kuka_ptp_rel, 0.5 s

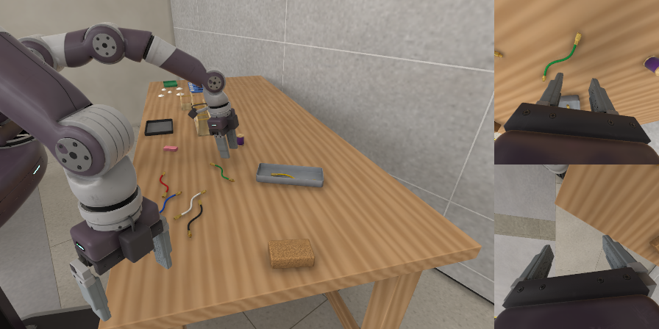R joints 18 13 34 86 0 47 28, 441 -310 128, 0 0 -100, 71 70 0, 94. L joints 3 52 16 51 0 51 -36, 637 213 69, 17 0 -99, 54 84 9, 50. Torso joints 628. Camera 555 -620 480, 14 86 -49, 99 -17 -1

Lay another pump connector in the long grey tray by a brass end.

R: PTP_REL {A1 0.02, A2 0.05, A3 -0.01, A4 -0.05, A5 0.01, A6 0.01, A7 -0.02}
L: PTP_REL {A1 4.30, A2 -3.75, A3 2.90, A4 6.23, A5 0.21, A6 3.03, A7 -15.30}
